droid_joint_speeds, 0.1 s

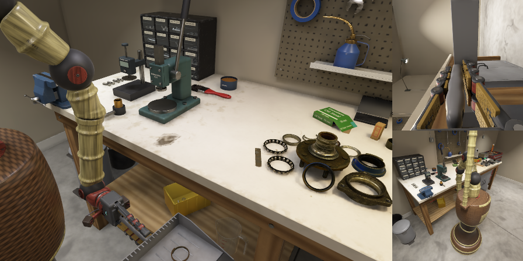R joints 18 45 88 57 77 -92 -81, 261 -359 748, -9 -100 0, -1 0 -100, 21. Torso joints 257. Camera -40 -754 1380, 70 50 -51, 59 -81 1

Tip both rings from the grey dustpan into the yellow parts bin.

[0.00, 0.26, -0.45, 0.37, 0.01, -0.04, 0.17, 1.00, 0.010]
